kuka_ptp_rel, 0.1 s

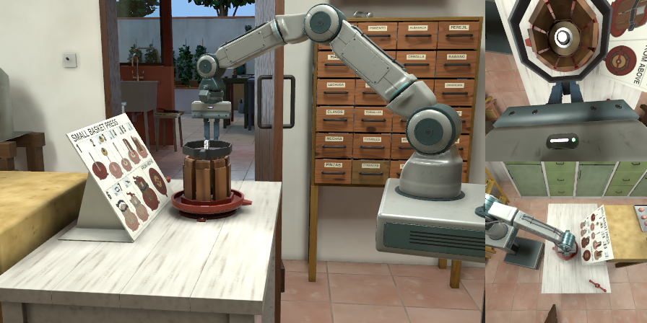R joints 13 43 9 71 -5 66 72, 675 -82 187, 0 3 -100, 97 23 1, 14. Torso joints 517. Base. Camera 103 1340 456, 31 -93 -21, -95 -32 0

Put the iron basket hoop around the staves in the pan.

PTP_REL {A1 0.12, A2 0.27, A3 0.09, A4 -0.09, A5 0.25, A6 0.03, A7 -0.02}
GRIP(0.0)
